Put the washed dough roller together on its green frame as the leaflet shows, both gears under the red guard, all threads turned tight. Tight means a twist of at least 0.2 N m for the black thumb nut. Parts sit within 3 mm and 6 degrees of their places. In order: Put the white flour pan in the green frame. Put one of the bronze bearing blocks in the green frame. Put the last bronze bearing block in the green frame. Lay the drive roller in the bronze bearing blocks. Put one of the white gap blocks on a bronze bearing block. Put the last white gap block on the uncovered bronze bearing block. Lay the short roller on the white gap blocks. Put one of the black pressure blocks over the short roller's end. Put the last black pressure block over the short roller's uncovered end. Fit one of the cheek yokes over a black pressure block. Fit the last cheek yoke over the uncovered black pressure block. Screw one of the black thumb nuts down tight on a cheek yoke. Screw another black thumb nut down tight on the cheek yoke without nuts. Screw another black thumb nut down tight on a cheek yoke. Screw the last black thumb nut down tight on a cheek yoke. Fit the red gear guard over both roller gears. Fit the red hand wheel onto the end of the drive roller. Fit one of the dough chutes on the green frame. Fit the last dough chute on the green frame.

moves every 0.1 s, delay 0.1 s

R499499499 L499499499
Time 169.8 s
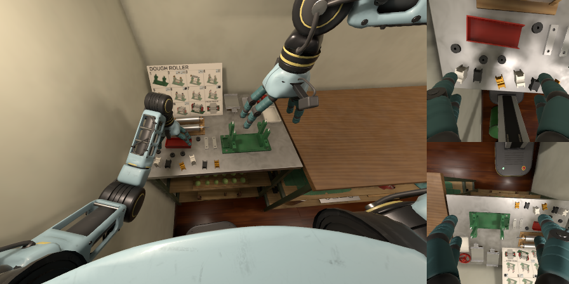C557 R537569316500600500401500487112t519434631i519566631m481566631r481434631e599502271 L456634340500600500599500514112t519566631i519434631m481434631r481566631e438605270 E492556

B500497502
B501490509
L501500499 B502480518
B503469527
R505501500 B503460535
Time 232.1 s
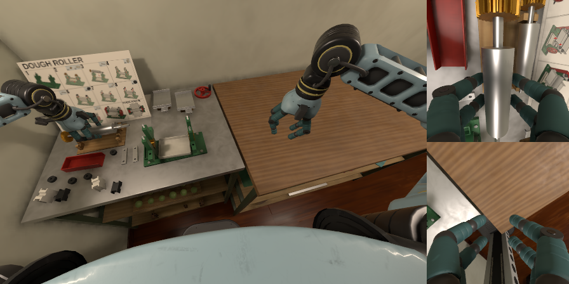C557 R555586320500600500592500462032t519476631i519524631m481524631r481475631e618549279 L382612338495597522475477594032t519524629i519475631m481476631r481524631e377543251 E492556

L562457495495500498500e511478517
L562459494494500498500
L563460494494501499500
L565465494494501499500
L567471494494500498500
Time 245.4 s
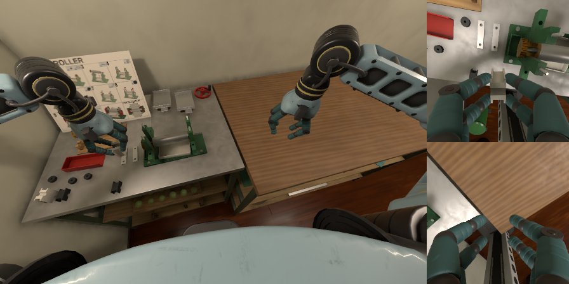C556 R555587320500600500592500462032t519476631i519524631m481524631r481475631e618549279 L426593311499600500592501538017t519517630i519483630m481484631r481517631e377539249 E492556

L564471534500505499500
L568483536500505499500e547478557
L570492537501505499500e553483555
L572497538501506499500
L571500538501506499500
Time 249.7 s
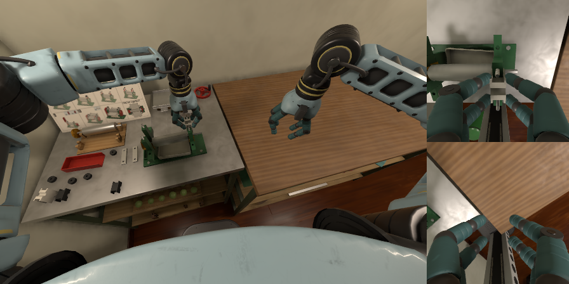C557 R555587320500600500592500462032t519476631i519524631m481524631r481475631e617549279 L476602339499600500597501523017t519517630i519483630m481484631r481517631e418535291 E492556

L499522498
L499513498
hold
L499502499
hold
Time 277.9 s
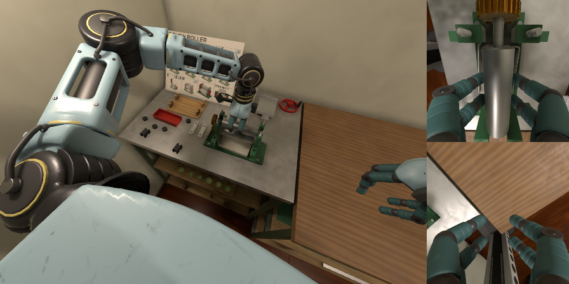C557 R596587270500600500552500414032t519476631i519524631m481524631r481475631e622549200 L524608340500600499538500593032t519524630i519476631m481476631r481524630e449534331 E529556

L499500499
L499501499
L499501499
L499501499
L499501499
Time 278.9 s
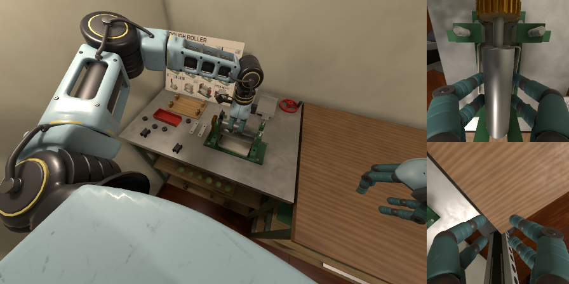C557 R596587270500600500552500414032t519476631i519524631m481524631r481475631e622549200 L524609340500600499538501593032t519524630i519476631m481476631r481524630e450535331 E529556

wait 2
L499500499t500481493i500532484m500533484r500469487
Lt500497500i500506499m500506499r500494499
Lt500502500i500498500m500498500r500502500
Lt500503500i500496500m500496500r500504500
Lt500507500i500492500m500491500r500507500
Lt500508500i500492500m500491499r500507500
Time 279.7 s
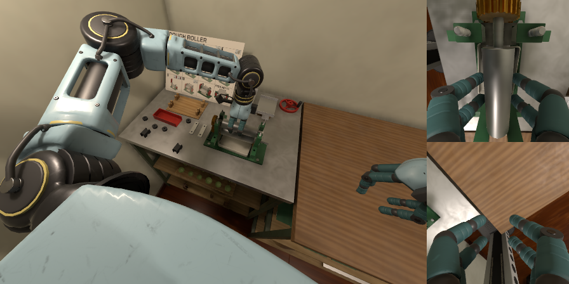C556 R596587270500600500552500414032t519476631i519524631m481524631r481475631e622549200 L524609340500600500538500593038t519527630i519473631m481473632r481527631e450535331 E529556

Lt500505501i500494500m500494500r500505500
Li500498500m500498500
hold
hold
L498488500t500495500i500505500m500505500r500495500
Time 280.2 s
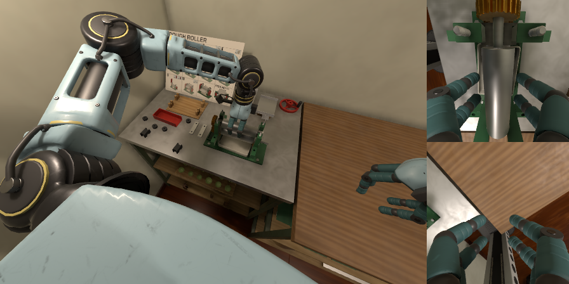C556 R596587270500600500552500414032t519476631i519524631m481524631r481475631e622549200 L524609340500600500538500593051t519534631i519466631m481466631r481533631e450535331 E529556

L498475500
L496460500500502499500t500495500i500505500m500505500
L491453500500504500500t500495500i500505500m500506500r500495500
L479455502500509500500t500497499i500505499m500505499r500496499
L465464504500515500500t500486496i500521493m500522493r500479494
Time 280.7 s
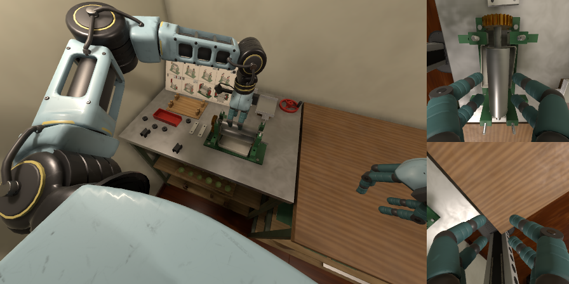C556 R596587270500600500552500414032t519476631i519524631m481524631r481475631e622549200 L523599340501600500539500592040t519528631i519471631m481471631r481529631e447531330 E529556

L447477507500523500500t500495499i500508498m500509498r500492499
L433488509500530500500t500487496i500520493m500520493r500481494
L423499510500534501500t500506502i500491503m500491503r500509503
L419508510500536501500r500510503e434520478
L419517510500536501500e436525473
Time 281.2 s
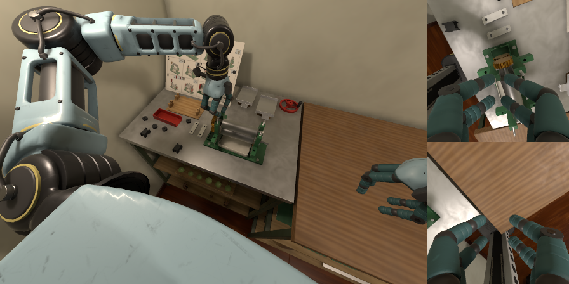C556 R596587270500600500552500414032t519476631i519524631m481524631r481475631e622549200 L500590344501600500569499573017t519519629i519485628m481485628r481515628e428532326 E529556

L421524509500535501500e441528469
L422529509500535501500e445532465
L422531509500535502500
L422532509500535502500m500499500
L422532509500535501500
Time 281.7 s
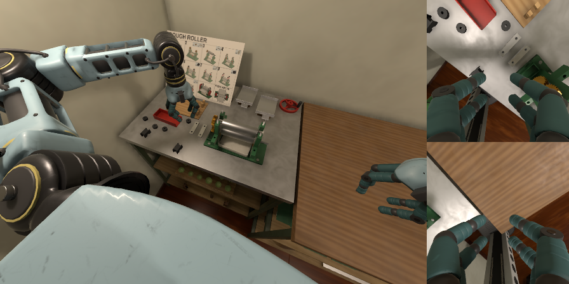C556 R596587270500600500552500414032t519476631i519524631m481524631r481475631e623549200 L470600348501600500594499533033t519525631i519475631m481476631r481525631e403543314 E529556

L423532509500534501500
L423532509500534501500
L422532509501534501500e479523460
L423532508501534501500e483521463
L430531507501531501500e487518468
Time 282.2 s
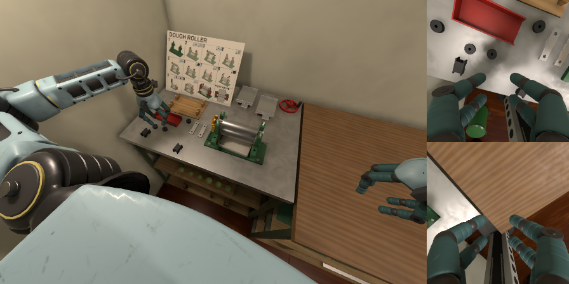C556 R597587271500600500552500414032t519476631i519524631m481524631r481475631e623549201 L440612353501600499599499487033t519525631i519475631m481475631r481525631e390554297 E529556

L439530506501527502500
L453526504501521502500
L466521503501515502500
L480513501500509501500
L490507500
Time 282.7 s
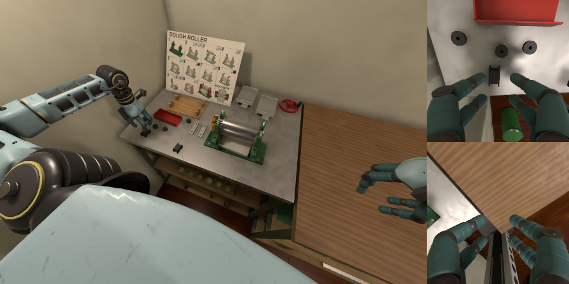C556 R597587271500600500552500414032t519476631i519524631m481524631r481475631e623549201 L420623355500600500590500457033t519525631i519475631m481475631r481525631e386559287 E529556

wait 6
L501500499
hold
hold
hold
L501506499
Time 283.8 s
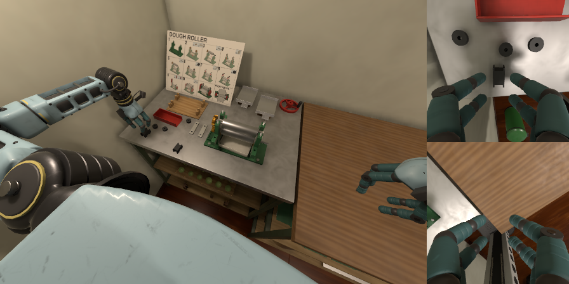C556 R597587271500600500552500414032t519476631i519524631m481524631r481475631e623549201 L418624356500600499589500454033t519525631i519475631m481475631r481525631e386559287 E529556

L501513498501500500500
L501520498
L501523498
L500522498
L500518498
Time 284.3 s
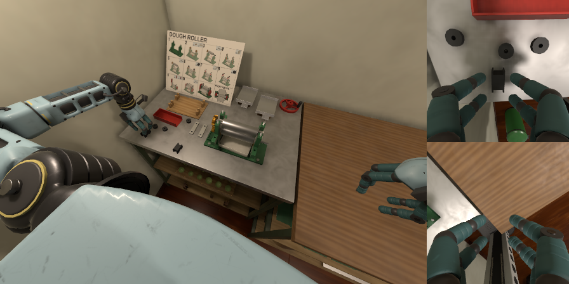C556 R597587271500600500552500414032t519476631i519524631m481524631r481475631e623549201 L418628355500600500589500454033t519525631i519475631m481475631r481525631e387558288 E529556

L500512498
hold
hold
hold
hold
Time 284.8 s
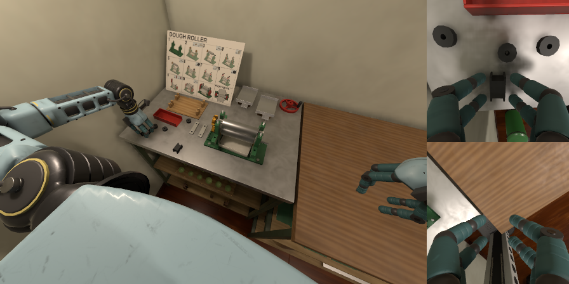C556 R597587271500600500552500414032t519476631i519524631m481524631r481475631e623549201 L418634355500600500589500454033t519525631i519475631m481475631r481525631e387558289 E529556

Lt500496500i500504500m500505500r500495500
hold
Lt500496500i500504500m500505500r500495500
Lt500496500i500504500m500505500r500495500
Lt500496500i500504500m500505500r500495500
Lt500496500i500504500m500505500r500495500
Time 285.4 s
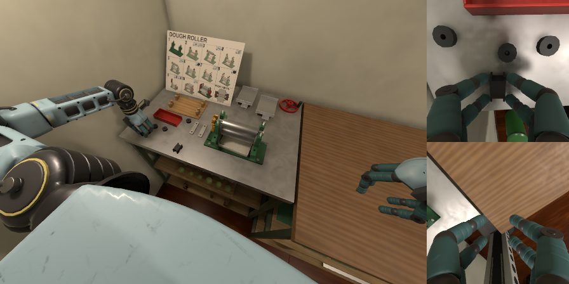C556 R597587271500600500552500414032t519476631i519524631m481524631r481475631e623549201 L418634355500600500589500454023t519519631i519480631m481481631r481519631e387558289 E529556

Lt500496500i500504500m500500499r500500499
Lt500497499i500505499m500506498r500494498
Lt500492497i500514495m500516494r500485494
Lt500486494i500522490m500524490r500476490
Lt500486494i500524489m500525489r500476489
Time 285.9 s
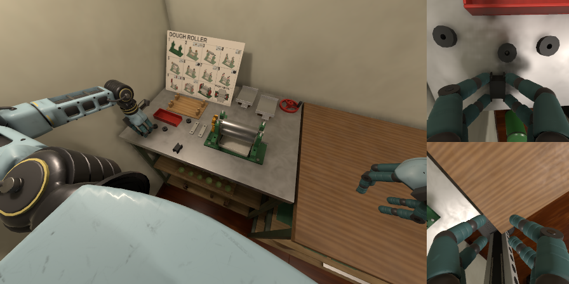C556 R597587271500600500552500414032t519476631i519524631m481524631r481475631e623549201 L418634355500600500589500454018t519517631i519482631m481483631r481517631e387558289 E529556

Lm500524489
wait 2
L500488499
L503477499
L512470498
L525469497500499500500
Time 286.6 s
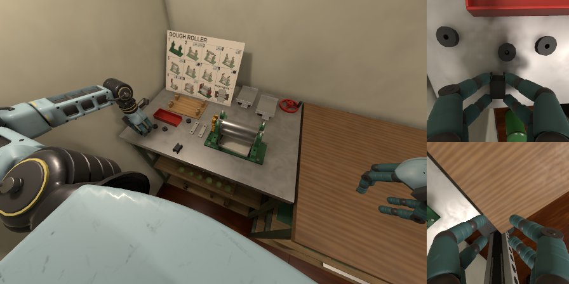C556 R597587271500600500552500414032t519476631i519524631m481524631r481475631e623549201 L418633355500600500589500454017t519516630i519483631m481483631r481517631e387558288 E529556

L541469496
L556469495500498500500
L566468493
L572467492500498499500
L575465492500498499500
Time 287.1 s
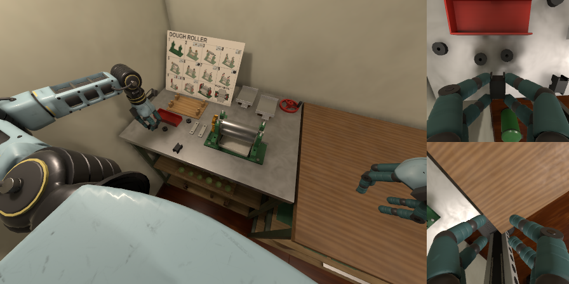C556 R597587271500600500552500414032t519476631i519524631m481524631r481475631e623549201 L435620354499600501590501456017t519516630i519483631m481483631r481517631e389555293 E529556

L576465491500498499500
L576465491499498500500e536475546
L576465491499498500500e541471546
L576465492500497499500e548467544
L576465492500497499500e552468540
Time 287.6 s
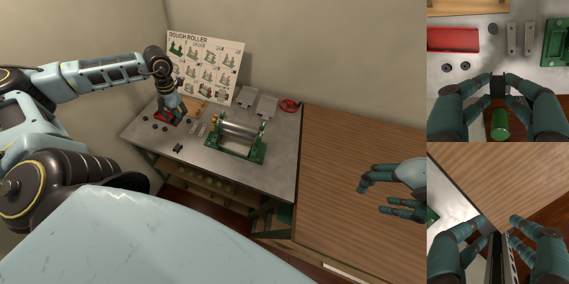C556 R597587271500600500552500414032t519476631i519524631m481524631r481475631e623549201 L464606351499600500591501458017t519516630i519483631m481483631r481517631e400547310 E529556

L576465492
L575466492500498499500
L569470492500498499500
L561477493
L546491494
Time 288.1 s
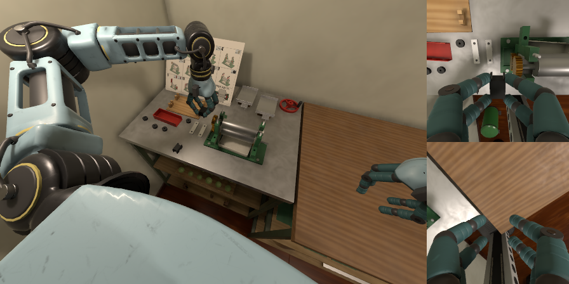C556 R596587270500600500552500414032t519476631i519524631m481524631r481475631e622549200 L494593349499600500592501461017t519516630i519483631m481483631r481517631e421535324 E529556

L532504496
L517515498500499499500
L508520499
L502516499
hold
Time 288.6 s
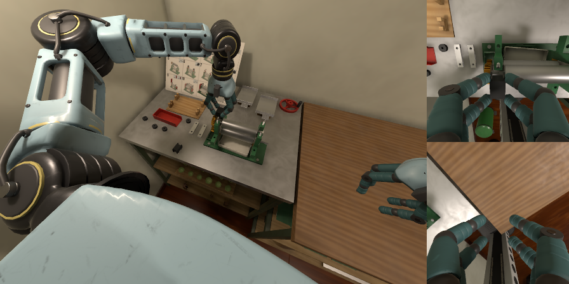C556 R596587270500600500552500414032t519476631i519524631m481524631r481475631e622549200 L507594347499600500593501463017t519516630i519483631m481483631r481517631e433534328 E529556

L499503499
hold
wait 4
L498499500
hold
hold
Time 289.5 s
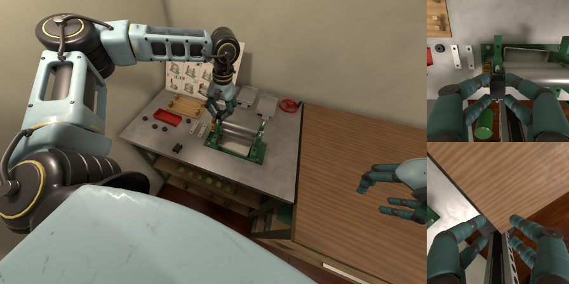C556 R596587270500600500552500414032t519476631i519524631m481524631r481475631e622549200 L507596347500600500593500463017t519516630i519483631m481483631r481517631e433535329 E529556

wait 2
L500500499
L500501499500501500500e503497500
L500503499500502501500
L499504499
L499504499
